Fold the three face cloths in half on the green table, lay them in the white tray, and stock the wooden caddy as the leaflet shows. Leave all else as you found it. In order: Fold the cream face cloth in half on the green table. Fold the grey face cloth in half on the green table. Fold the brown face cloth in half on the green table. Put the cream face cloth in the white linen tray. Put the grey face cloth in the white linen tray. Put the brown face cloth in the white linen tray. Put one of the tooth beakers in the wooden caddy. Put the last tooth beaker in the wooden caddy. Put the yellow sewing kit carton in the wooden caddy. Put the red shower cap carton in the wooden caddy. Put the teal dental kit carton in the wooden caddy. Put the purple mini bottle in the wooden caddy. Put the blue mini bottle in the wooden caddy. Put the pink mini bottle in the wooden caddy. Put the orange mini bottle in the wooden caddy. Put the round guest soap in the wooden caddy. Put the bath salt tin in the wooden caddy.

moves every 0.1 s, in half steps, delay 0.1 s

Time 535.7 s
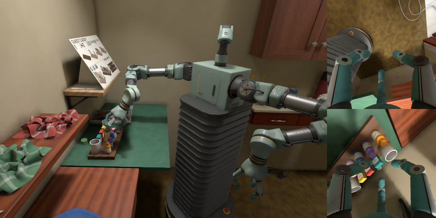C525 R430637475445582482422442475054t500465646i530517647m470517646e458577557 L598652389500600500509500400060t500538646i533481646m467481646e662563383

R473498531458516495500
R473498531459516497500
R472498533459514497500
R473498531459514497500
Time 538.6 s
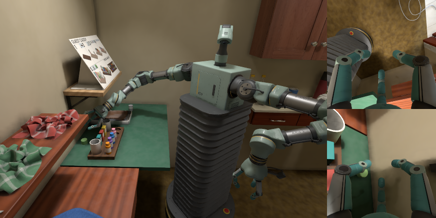C525 R388643492435546439424456548054t500465646i530517647m470517646e467593581 L598652389500600500509500400060t500538646i533481646m467481646e662563383

hold
hold
hold
hold
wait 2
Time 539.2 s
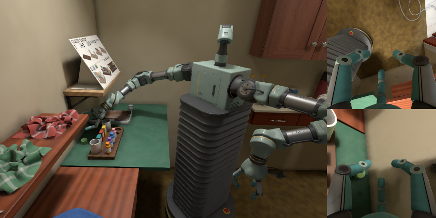C525 R387643491435546439424456548054t500465646i530517647m470517646e467593579 L598652389500600500509500400060t500538646i533481646m467481646e662563383

R504498500
hold
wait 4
Re504516497
Re509528500
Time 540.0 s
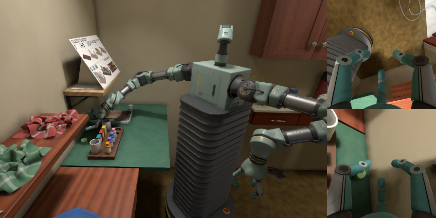C525 R387643491435546439424456548054t500465646i530517647m470517646e467593580 L598652389500600500509500400060t500538646i533481646m467481646e662563383

Re512538499
Re511538496
Re513540496
Re514542494
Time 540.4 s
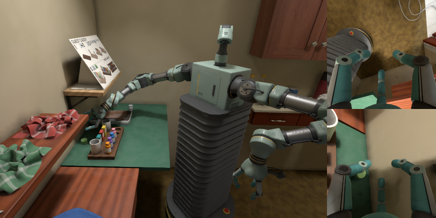C525 R387643491435546439424456548054t500465646i530517647m470517646e468598580 L598652389500600500509500400060t500538646i533481646m467481646e662563383

Re515544492
Re516546490
Re514544489
hold
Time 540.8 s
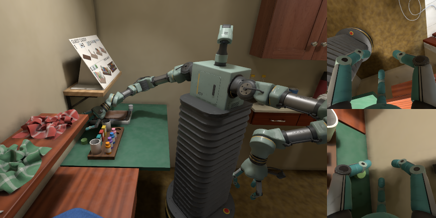C525 R387643491435546439424456548054t500465646i530517647m470517646e472607579 L598652389500600500509500400060t500538646i533481646m467481646e662563383

hold
hold
hold
hold
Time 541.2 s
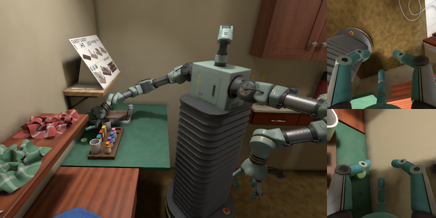C525 R387643491435546439424456548054t500465646i530517647m470517646e472608579 L598652389500600500509500400060t500538646i533481646m467481646e662563383

R497506501504500497500
R491516500505500494500
R483528498510500489500
R481538497514498485500
R482540495517500484500
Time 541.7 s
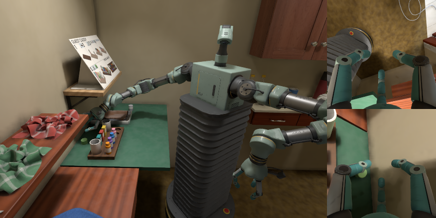C525 R385648491438552442422458546054t500465646i530517647m470517646e470607575 L598652389500600500509500400060t500538646i533481646m467481646e662563383

R487542495518500482500
R493542496518502482500
R496540498516502481500
R498534499514502485500
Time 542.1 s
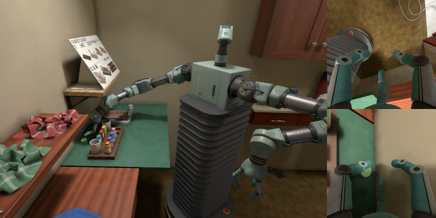C525 R383656490444564448418462542054t500465646i530517647m470517646e467605568 L598652389500600500509500400060t500538646i533481646m467481646e662563383

R501526498511502488500
hold
hold
R501500503
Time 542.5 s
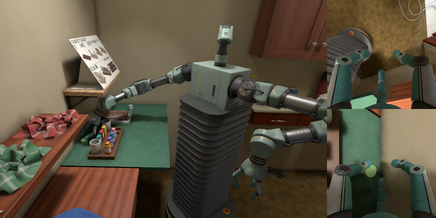C525 R383660490447569451416464541054t500465646i530517647m470517646e466605564 L598652389500600500509500400060t500538646i533481646m467481646e662563383

hold
R501498503
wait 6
R502500501501500498500
R502502501504500497500
R502506501504500496500
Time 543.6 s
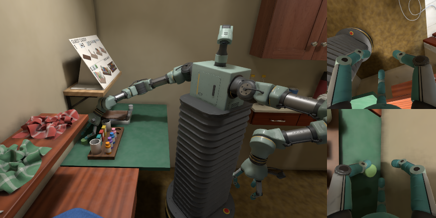C525 R382660490447569452416464541054t500465646i530517647m470517646e466605564 L598652389500600500509500400060t500538646i533481646m467481646e662563383

R502508501505502494500
R502512501505502494500
R500512500508502493500
R500512500507502495500
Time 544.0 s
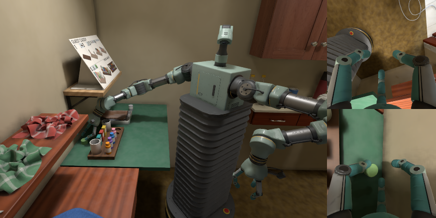C525 R383662490449573454415466540054t500465646i530517647m470517646e466605561 L598652389500600500509500400060t500538646i533481646m467481646e662563383

R499510502505502494500
R501510503504502496500
R501510503504500496500
R501512503
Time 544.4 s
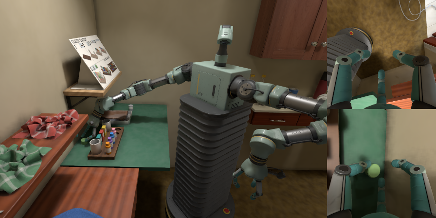C525 R382664490451576457414467540054t500465646i530517647m470517646e465605558 L598652389500600500509500400060t500538646i533481646m467481646e662563383

R502512501501500498500
R502512501501500498500
R502510501
R502508501
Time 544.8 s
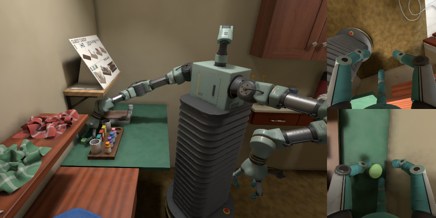C525 R382667490452577458414468539054t500465646i530517647m470517646e465606556 L598652389500600500509500400060t500538646i533481646m467481646e662563383

R502506501
hold
R503500504
hold
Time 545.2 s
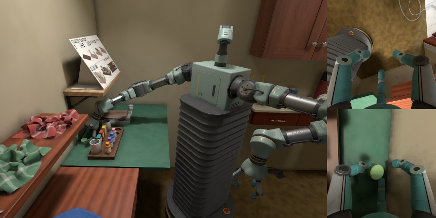C525 R382669490453578459414468539054t500465646i530517647m470517646e466606555 L598652389500600500509500400060t500538646i533481646m467481646e662563383

hold
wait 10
Rt500504500i495497500m504498500
hold
hold
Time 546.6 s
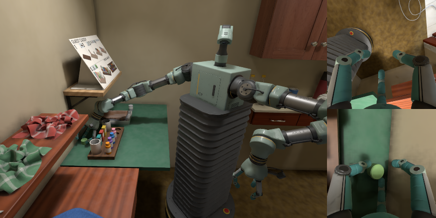C525 R382669490453578459414468539053t500466646i530517647m470517646e466606555 L598652389500600500509500400060t500538646i533481646m467481646e662563383

Rt500504501i495497500m504498501
Ri497498500
Rt500504500m503498500
Rt500502499i497498499m503497498
